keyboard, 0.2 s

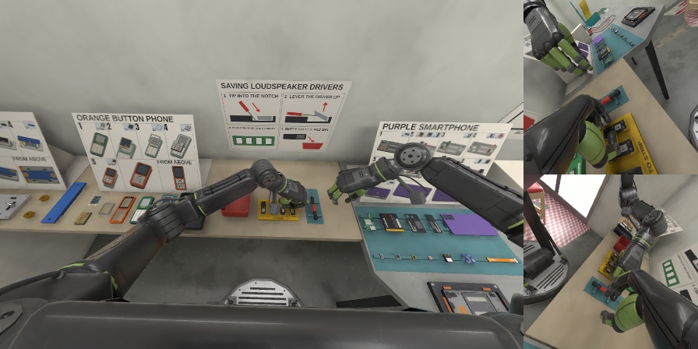R 263 504 290, 0 100 1, -100 0 4, 24, tips 15 27 125, 24 66 125, 6 66 126, -10 40 66, -21 39 60. L 113 582 303, 1 100 1, -100 1 -6, 7, tips 18 -31 106, 18 -63 108, 6 -44 74, -10 -41 65, -21 -39 59. Base. Camera 604, 0 79 62, 100 0 0

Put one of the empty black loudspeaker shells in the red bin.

L> f4 w1
